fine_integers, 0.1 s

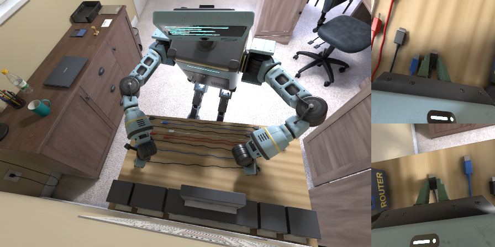R 653 -213 18, 14 -48 -87, -96 -28 1, 19. L 477 391 18, -14 49 -86, 96 28 0, 19. Base. Camera 812 218 932, -44 -25 -86, -37 93 -8
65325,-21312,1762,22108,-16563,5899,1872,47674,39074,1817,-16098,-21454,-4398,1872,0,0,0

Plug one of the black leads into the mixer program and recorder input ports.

65346,-21209,2208,22194,-16473,5921,0,47785,38944,2268,-16195,-21392,-4425,0,5,4,2
